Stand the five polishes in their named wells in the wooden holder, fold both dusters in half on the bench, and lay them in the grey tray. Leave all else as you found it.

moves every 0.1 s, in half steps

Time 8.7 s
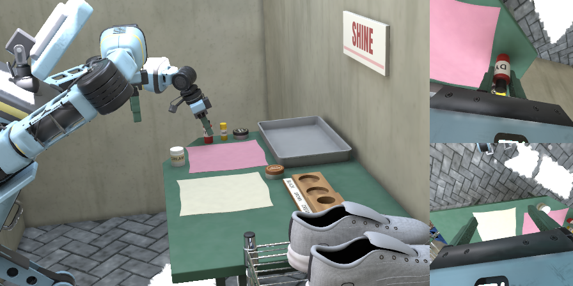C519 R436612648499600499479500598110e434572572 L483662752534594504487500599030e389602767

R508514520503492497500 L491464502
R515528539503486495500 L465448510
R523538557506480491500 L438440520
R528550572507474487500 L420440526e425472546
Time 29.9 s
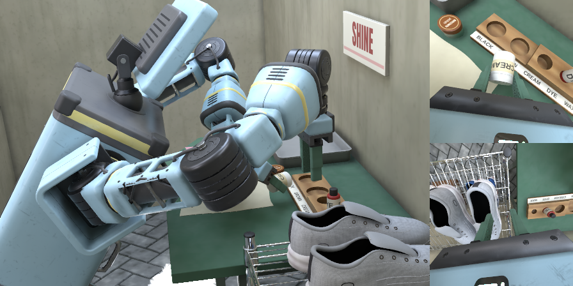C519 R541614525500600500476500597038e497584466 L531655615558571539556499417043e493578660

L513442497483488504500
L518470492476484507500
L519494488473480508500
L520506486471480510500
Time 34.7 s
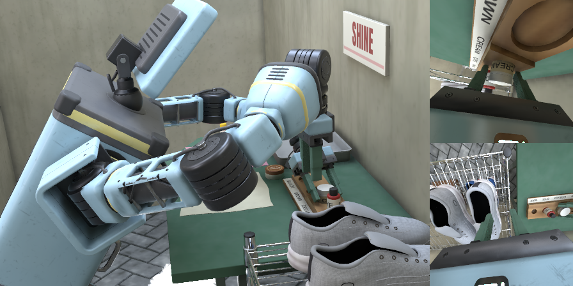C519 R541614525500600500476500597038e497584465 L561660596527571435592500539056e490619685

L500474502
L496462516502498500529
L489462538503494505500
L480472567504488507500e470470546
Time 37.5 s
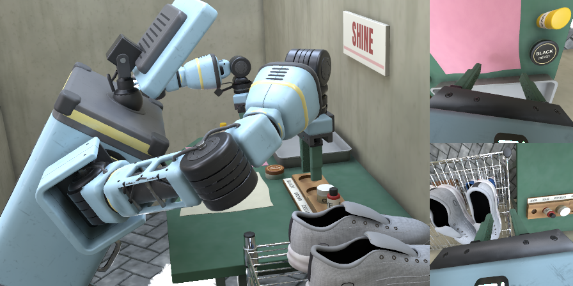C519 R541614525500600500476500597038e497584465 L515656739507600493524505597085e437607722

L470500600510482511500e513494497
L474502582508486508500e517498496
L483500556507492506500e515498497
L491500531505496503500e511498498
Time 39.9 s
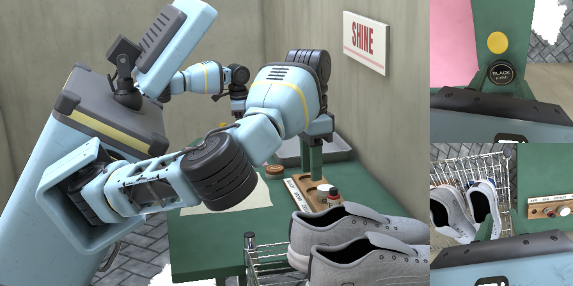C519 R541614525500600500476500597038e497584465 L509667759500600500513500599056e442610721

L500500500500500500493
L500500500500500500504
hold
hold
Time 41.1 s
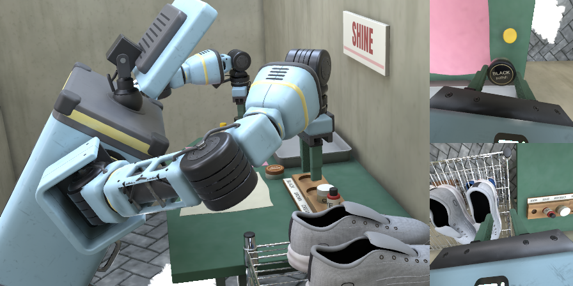C519 R541614525500600500476500597038e497584466 L512653752500600500513500599056e442606721

L538492400e505490497
L539500396e514496495
L539502394e520498492
L539502396e527496490
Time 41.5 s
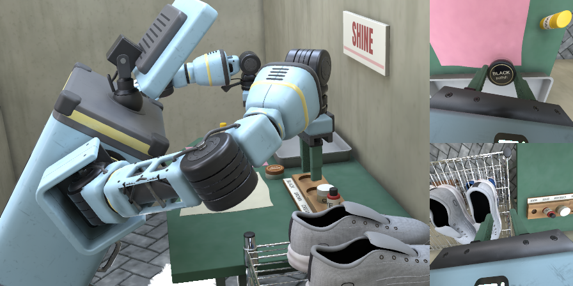C519 R541614525500600500476500597038e497584466 L520652733500600500513500599056e445605720

L537502396e534496487
L537504396e539492483
L539504396
L541500397500500500500
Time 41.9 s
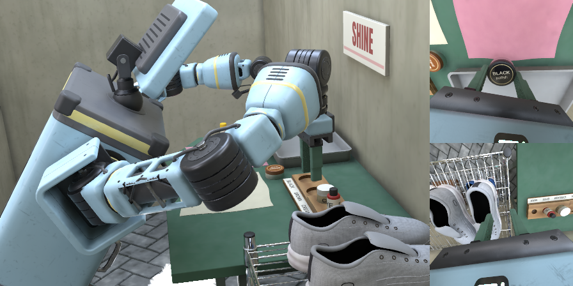C519 R541614525500600500476500597038e497584466 L528653711500600500513500599056e453603717

L539500396
L539502396
L539502396e556494464
L539502396e557490458
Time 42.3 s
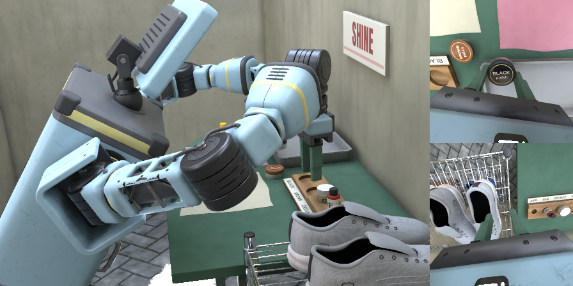C519 R541614525500600500476500597038e497584466 L539653685500600500513500599056e465603710

L539502398e560490455
L539502398e560494446
L539502396e559494442
L539502398
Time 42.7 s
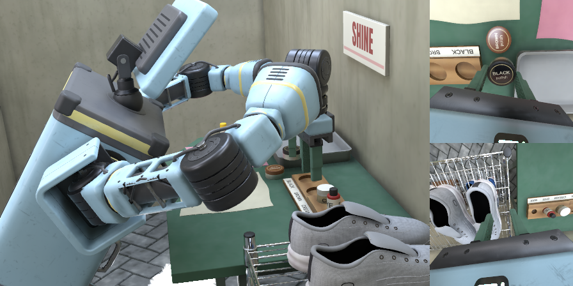C519 R541614525500600500476500597038e497584466 L547654663500600500513500599056e479601698

L538506400
L535510405
L526516432
L515522464
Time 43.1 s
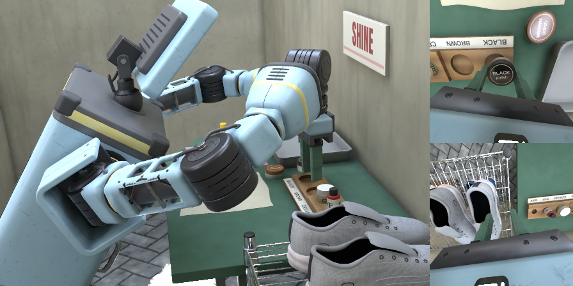C519 R541614525500600500476500597038e497584466 L555656644500600500513500599056e490602685

L505516487
hold
hold
hold
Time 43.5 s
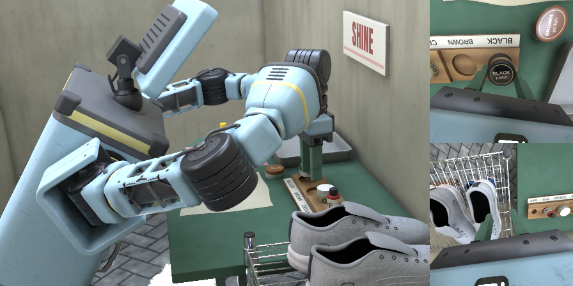C519 R541614525500600500476500597038e497584466 L556658642500600500513500599056e490603684

L499508498
L497516495
L497522497e502504499
L498524500e502504499
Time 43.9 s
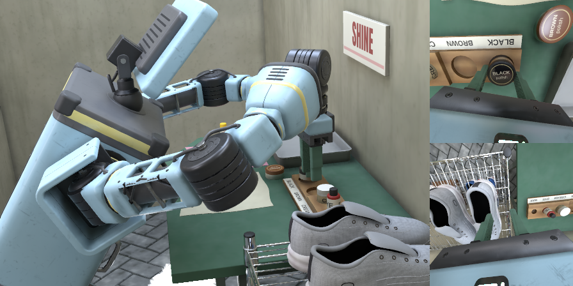C519 R541614525500600500476500597038e497584466 L555661642500600500513500599056e491604684

L500522498
L500518500
L500510500
hold
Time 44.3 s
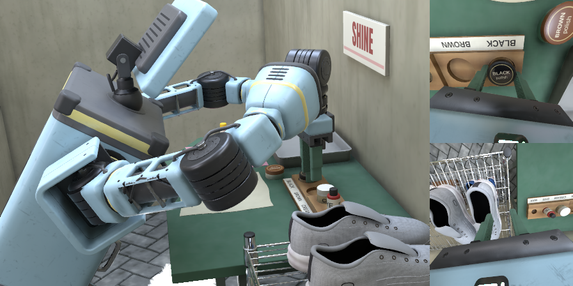C519 R541614525500600500476500597038e497584465 L555664641500600500513500599056e491605684

hold
L500504500500500500510
hold
hold
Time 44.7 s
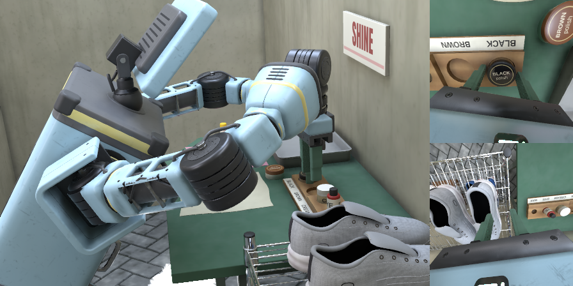C519 R541614525500600500476500597038e497584465 L555665641500600500513500599066e491606684

hold
L498498500
L500486500
L500470502500498500519
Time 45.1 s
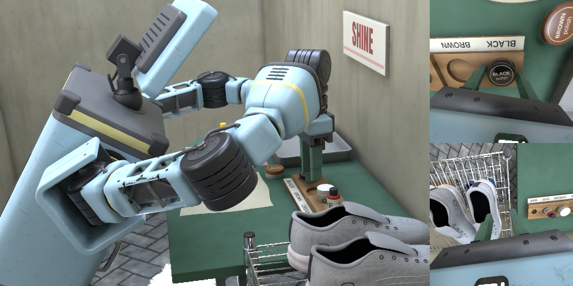C519 R541614525500600500476500597038e497584465 L555664641500600500513500599066e490605684

L494460507500492500500
L487462513500484500500
L479478518500474500500
L476492523502468500500
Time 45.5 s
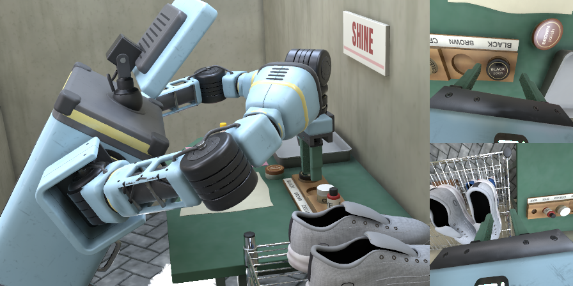C519 R541614525500600500476500597038e497584465 L553657644501600500501500600085e488602687

Re500502500 L473500527501464502500e479492530
L473500527500464502500e476494531
Re498496500 L473500527500464500500e478496534
L474500525500464500500e474496531
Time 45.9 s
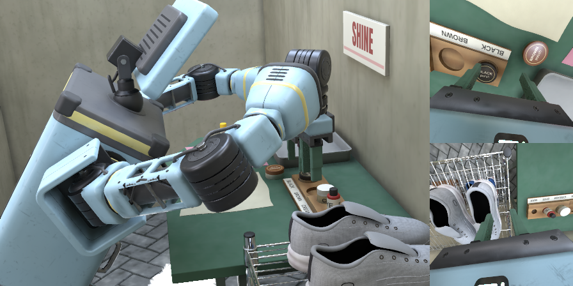C519 R541614525500600500476500597038e497584466 L547657649500600500475500597085e483601693

L474500525500464500500
L474502525500464500500
L476500525500464500500
L474500525500466500500
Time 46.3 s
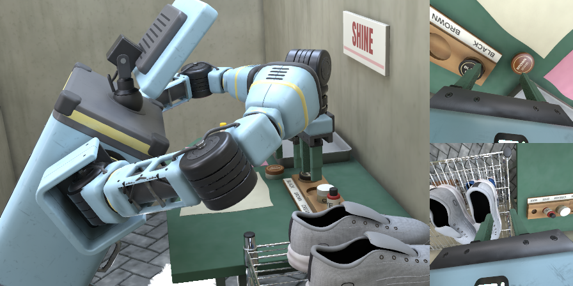C519 R541614525500600500476500597038e497584465 L542657654500600500452500588085e478601699

L473500527500466502500
L473500527500464502500
L476500525500466500500
L476500523500470500500
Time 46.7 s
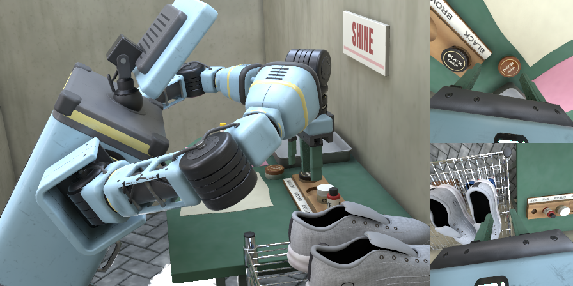C519 R541614525500600500476500597038e497584465 L536657660500600500431500572085e472601705

L481500518500476500500e480492514
L489500512500484500500e487494509
hold
hold
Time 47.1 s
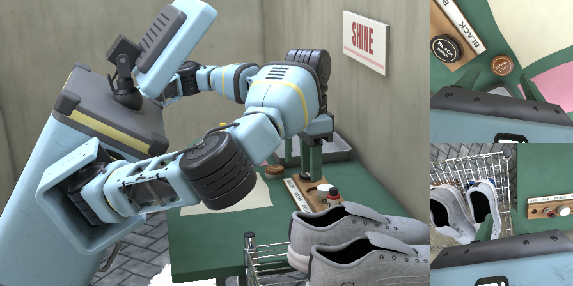C519 R541614525500600500476500597038e497584465 L533657663500600500420500561085e469601707

hold
L498500500
hold
L500502500
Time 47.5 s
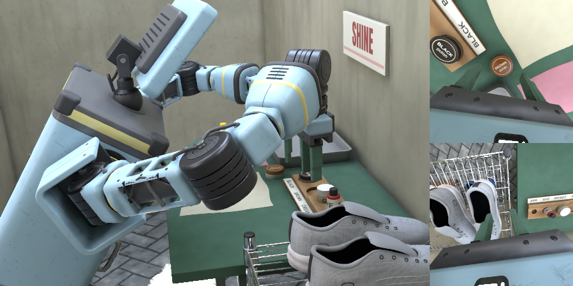C519 R541614525500600500476500597038e497584465 L532657663500600500421500561085e469601707

L500510502
L500520502
L500534502
L500544502
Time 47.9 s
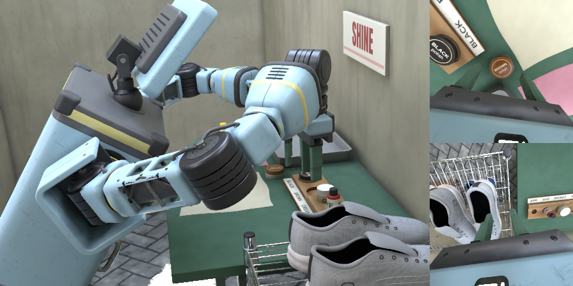C519 R541614525500600500476500597038e497584465 L532660663500600500421500561085e469603707

L500540502
L500526500
L500514500
hold
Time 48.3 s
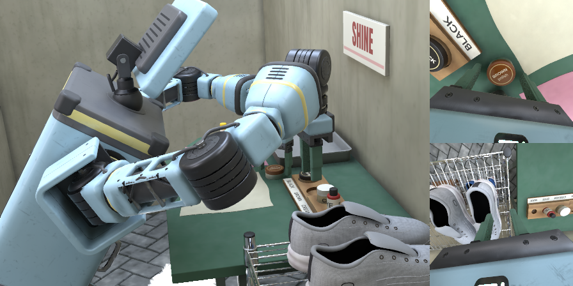C519 R541614525500600500476500597038e497584465 L532667663500600500421500561085e469606707

hold
L500498500500500500466
hold
hold
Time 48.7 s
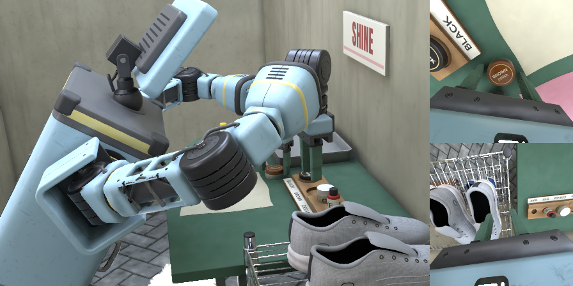C519 R541614525500600500476500597038e497584465 L532667663500600500421500561066e469606707

hold
hold
hold
L500500500500500500493
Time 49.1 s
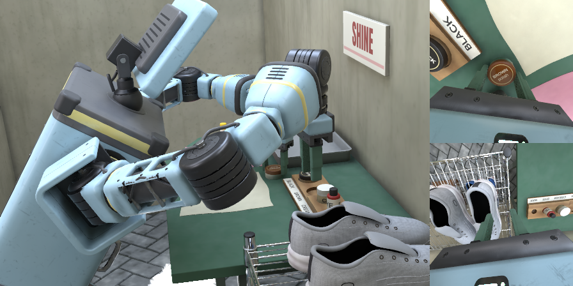C519 R541614525500600500476500597038e497584465 L532667663500600500421500561055e469606707

L500500500500500500504
hold
hold
hold
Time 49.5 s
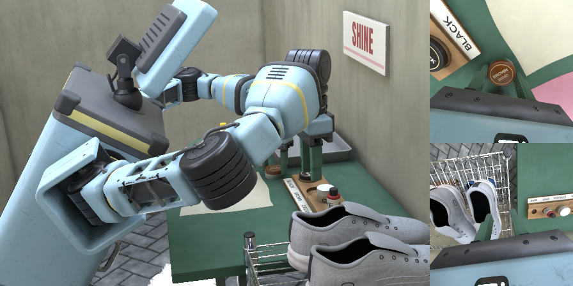C519 R541614525500600500476500597038e497584465 L532667663500600500421500561055e469606707

hold
L500484500
L503466497
L510446484e513472489
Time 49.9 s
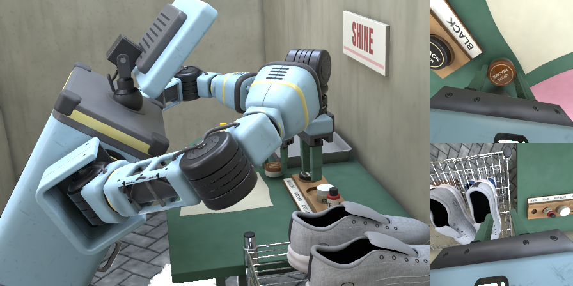C519 R541614525500600500476500597038e497584465 L533664663500600500421500561055e469604707

L520440466e527468473
L535452440e548474454
L546474418e562484437
L553488408e567490425
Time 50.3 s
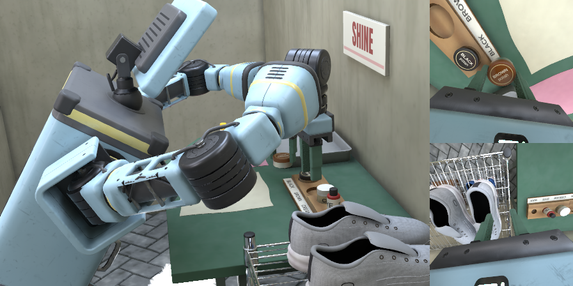C519 R541614525500600500476500597038e497584465 L540654651500600500421500561055e478599698

L553490408e565490419
L553488408
L553492408
L551504414
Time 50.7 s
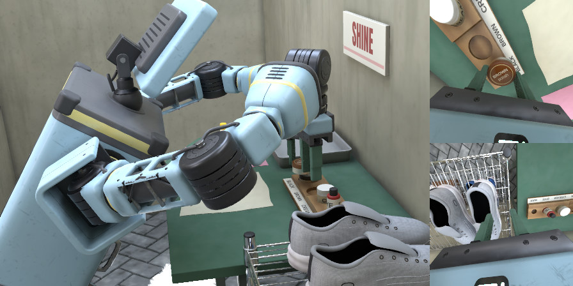C519 R541614525500600500476500597038e497583465 L551652632500600500421500561055e491598680

L545518424
L528528451
L513530478
L503520497
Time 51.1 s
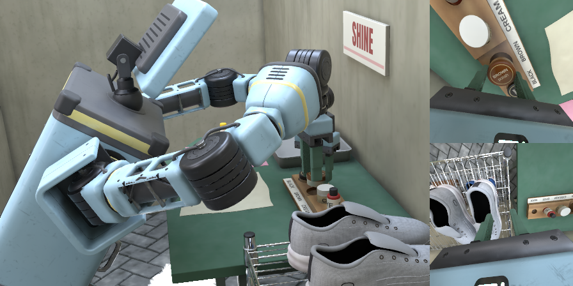C519 R541614525500600500476500597038e497584465 L558656620500600500421500561055e497601668

L500508500500500500500
hold
hold
L499508498
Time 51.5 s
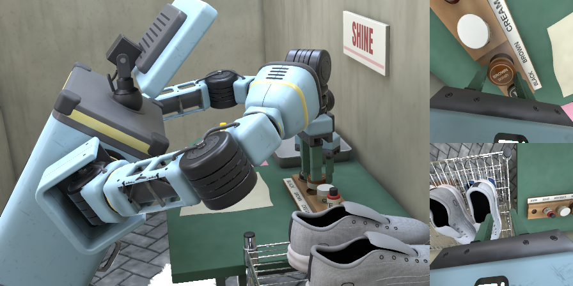C519 R541614525500600500476500597038e497584465 L558658620500600500421500561055e498602668

L497514497e500498500
L497520497
L498522500
L500522500
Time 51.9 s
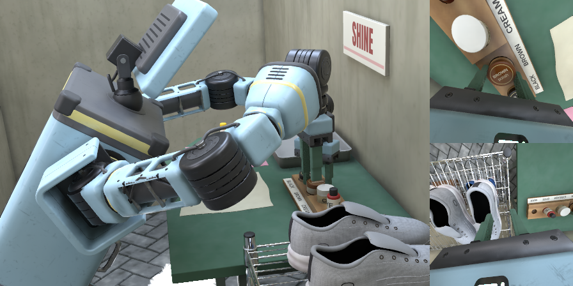C519 R541614525500600500476500597038e497584465 L558662620500600500421500561055e498603668

L502518500
L500510500
hold
hold
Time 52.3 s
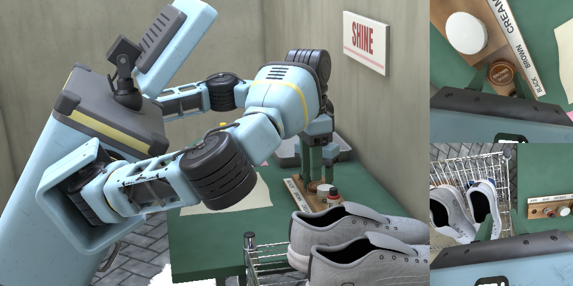C519 R541614525500600500476500597038e497584465 L558664620500600500421500561055e498604668

hold
L500502502500500500511
hold
L500502500
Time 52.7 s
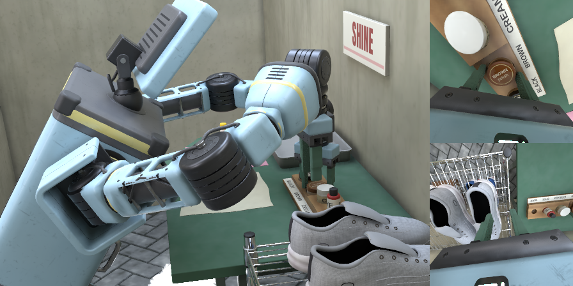C519 R541614525500600500476500597038e497584465 L558664620500600500420500561066e498604669

hold
L500490500
L500476500500502500500
L500466500500508500500
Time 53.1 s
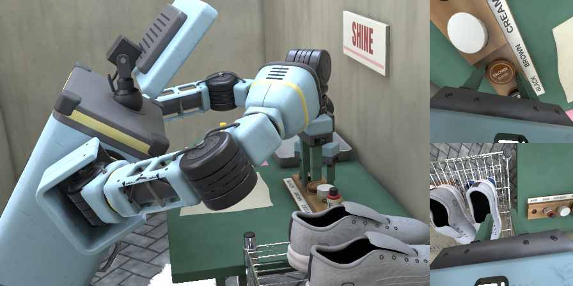C519 R541614525500600500476500597038e497584465 L558662620500600500421500561066e498603669

L500464500500520500500
L502468500500530500500
L500472500500536500500
L500476500500538500500
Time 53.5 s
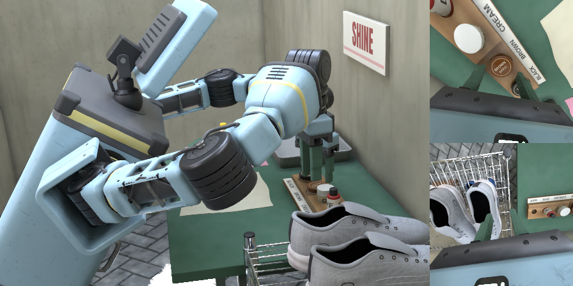C519 R541614525500600500476500597038e497584465 L558656620500600500432500573066e497601668

L500476500500538500500e501484496
L500476500500538500500
L500474498500536500500
L500478500500530500500
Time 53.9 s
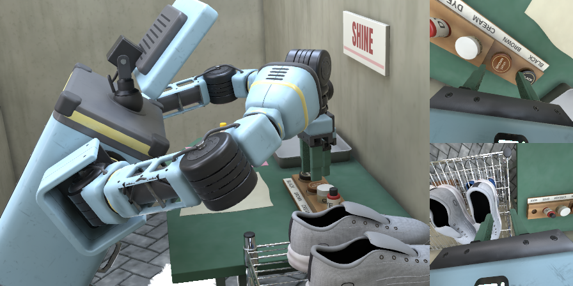C519 R541614525500600500476500597038e497584466 L558651620500600500455500590066e497598668

L500486500500522500500
L500494500500512500500
L500498500
hold
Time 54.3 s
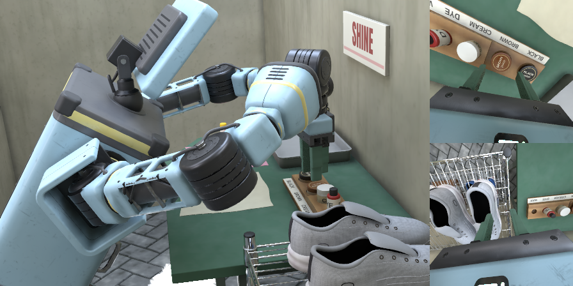C519 R541614525500600500476500597038e497584466 L558648620500600500468500595066e497597668

L500500500500500500500
hold
B500501500
B500503501
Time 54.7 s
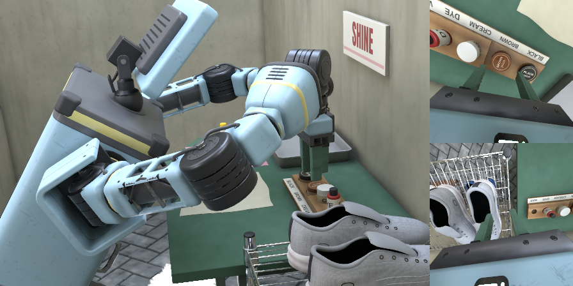C519 R541614525500600500476500597038e497584466 L558648620500600500468500595066e497597668

B500505501
B500508502
B500512502
B500515503
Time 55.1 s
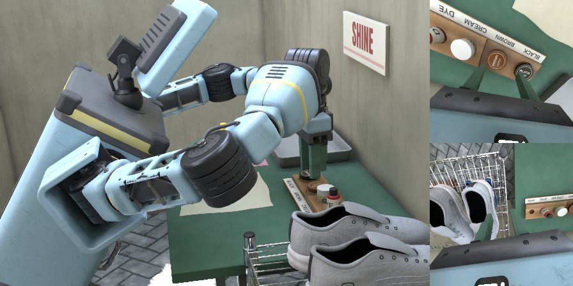C519 R541614529500600500475500597038e497584469 L557648624500600500468500595066e496597672

B500517504
B500519504
B499522504
B499524505
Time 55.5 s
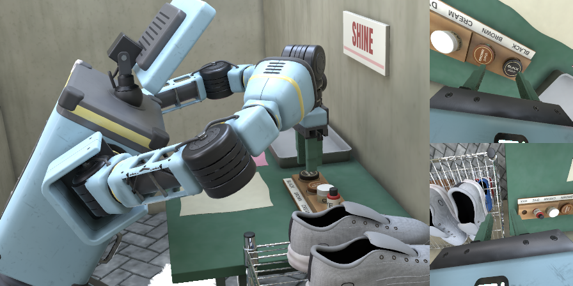C519 R540614538500600500474500597038e497584479 L555648634500600500467500594066e494597681

B500527506
B500529507
L502500500 B500531507
B499532507
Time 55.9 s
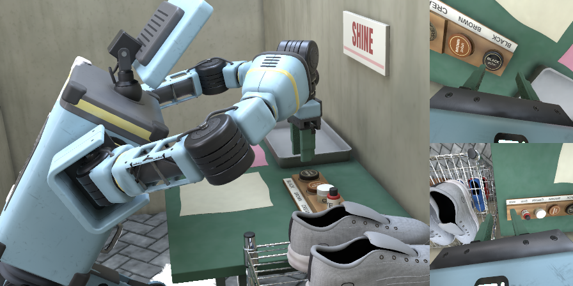C519 R539614553500600500472500596038e497584493 L552648649500600500465500594066e490597695

B499534507
B499536508
B500537508
B500538508
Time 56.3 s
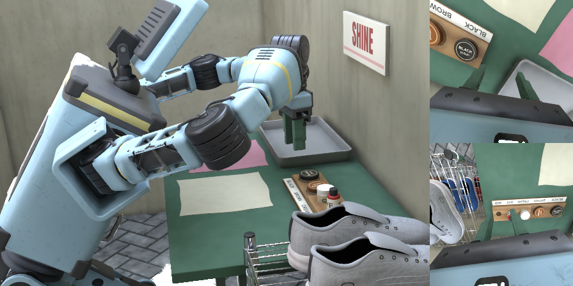C519 R537614572500600500470500595038e497584510 L548648667500600500463500593066e485597711

B500539508
B499539508
B499539509
B499540509
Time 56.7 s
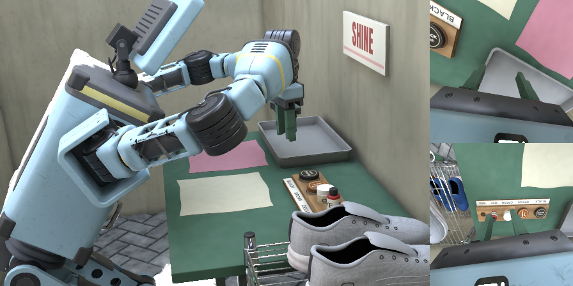C519 R534614591500600500468500595038e496584529 L543648688500600500460500592066e478597730

B499540509
B500540508
B500539508
B499539508
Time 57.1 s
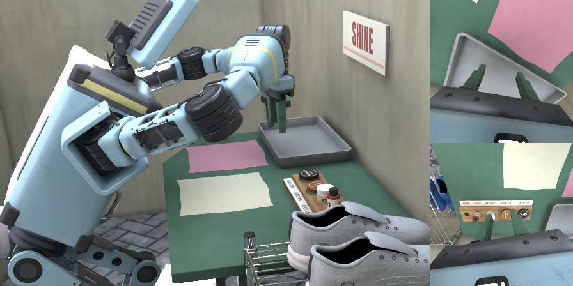C519 R531614609500600500466500594038e494584548 L538648706500600500458500591066e472597749

B499538509
B499537508
B500536508
B500534507
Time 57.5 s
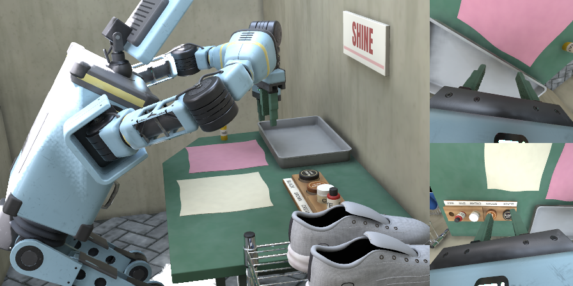C519 R527614631500600500463500593038e492584566 L531648727500600500456500590066e465597766

B500532507
B499531507
B499529506
B500527505
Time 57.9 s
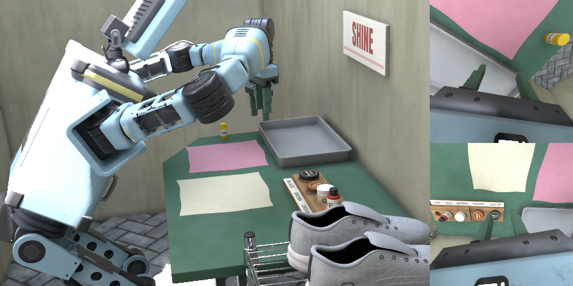C519 R524614647500600500461500592038e490584581 L526648743500600500454500589066e459597781

B500524505
B500522505
B500519505
B500517504
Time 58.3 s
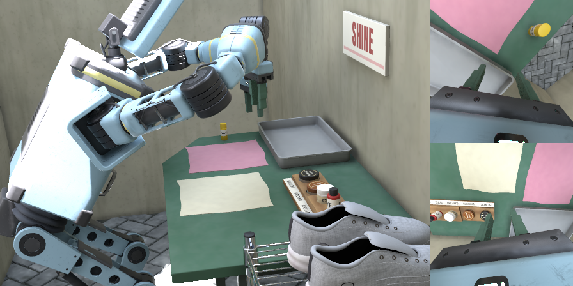C519 R522614657500600500460500592038e489584592 L523648753500600500453500588066e455597791

B500514503
B500511502
B500509502
B500506501
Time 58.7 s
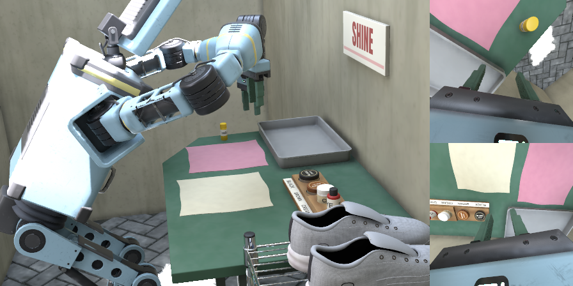C519 R521614663500600500459500591038e488584598 L521648760500600500452500588066e452597797

hold
hold
hold
hold
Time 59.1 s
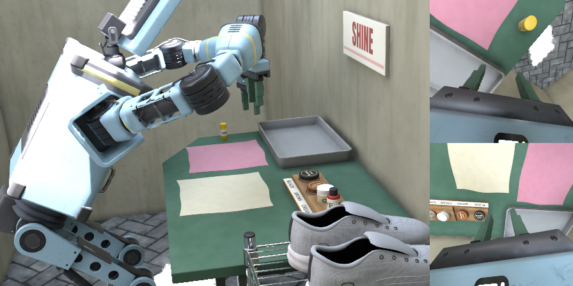C519 R520614664500600500459500591038e488584598 L520648761500600500452500588066e452597797

hold
R497506514500498498514 L491500512500502500500
R491512531503496497500 L481500526
R482522559503490495500 L466500549500504500500
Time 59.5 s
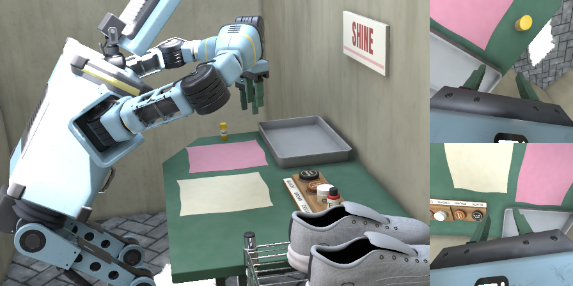C519 R519616667501600501458500591052e489584599 L518648763500600500453500588066e450597800

R476528583504488493500 L451500568500508500500
R471534596506486493500e521496548 L442500581500510500500e442498579
R470536600508484494500 L439500584500508500500e435496573
R470538600508484492500 L439500584500508502500
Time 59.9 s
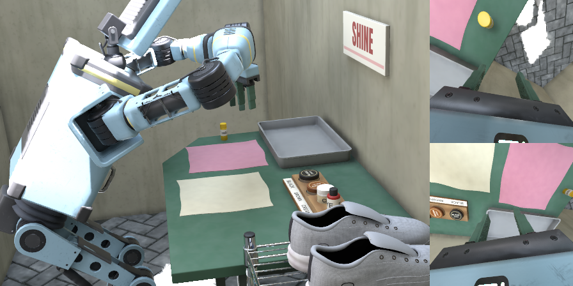C519 R513623687506600505448498586052e493584610 L506648779501600500458500591066e438597816

R470538600506484491500 L439500584500510502500
R470536602506484491500e521500569 L439498582500510500500
R470536602508484492500e518502572 L439500582500508500500
R470538602509484490500e515506575 L442502581500508502500
